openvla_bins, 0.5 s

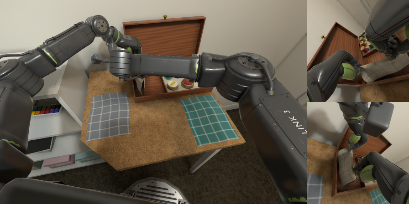R -58 -118 579, 6 42 91, 27 -88 39, 0, tips 16 43 122, 22 51 126, 3 47 125, -13 47 121, -27 49 109. L -85 -208 653, 7 46 89, -91 39 -13, 0, tips 19 -44 122, 20 -57 126, 6 -48 126, -13 -47 122, -28 -49 110. Base. Head 9 52. Camera 514, 0 -62 -79

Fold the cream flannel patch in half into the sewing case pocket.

115 130 126 128 128 128 0 128 128 128 128 128 128 128 128 128 128 128 128 128 128 128 116 130 126 128 128 128 0 128 128 128 128 128 128 128 128 128 128 128 128 128 128 128 128 128 128 128 128
